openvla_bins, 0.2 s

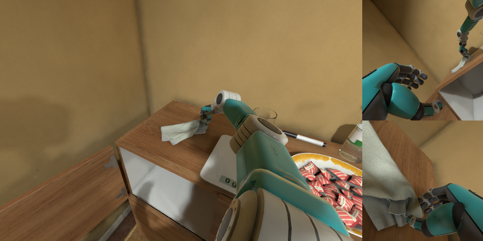R 96 1 631, -6 76 64, -43 -60 67, 17, tips 10 17 82, 14 44 83, 3 44 82, -8 43 80, -18 44 72. L -202 248 205, 34 6 94, -3 100 -5, 34, tips 10 -9 82, 14 -53 83, 2 -53 83, -8 -54 80, -18 -55 72. Head -60 33. Camera 1180, 0 -84 -55

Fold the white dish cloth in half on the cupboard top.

127 124 129 128 129 129 89 128 127 128 128 129 128 128 129 128 128 129 128 128 129 128 128 128 128 128 128 128 139 128 128 128 128 128 128 128 128 128 128 128 128 128 128 128 128 128
